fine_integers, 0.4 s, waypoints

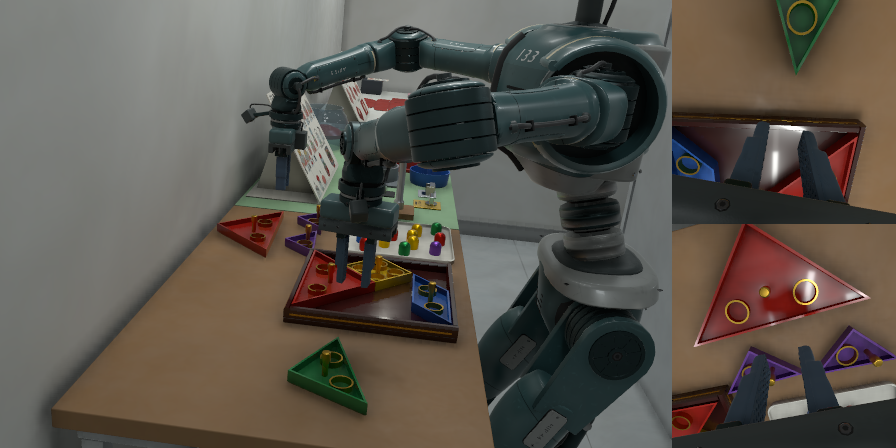R 542 -226 123, 0 0 -100, 0 -100 0, 28. L 350 194 104, 0 0 -100, 98 -19 0, 28. Base. Camera 297 1179 517, 8 -94 -32, -99 -11 8
54194,-22631,12302,-31373,42,-11,2785,35003,19411,10358,24203,19980,-62,2808,0,0,0

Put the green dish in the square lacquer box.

54207,-22643,12315,-31376,43,-15,2785,36885,32165,8502,23119,21367,-35,2808,-1,1,0
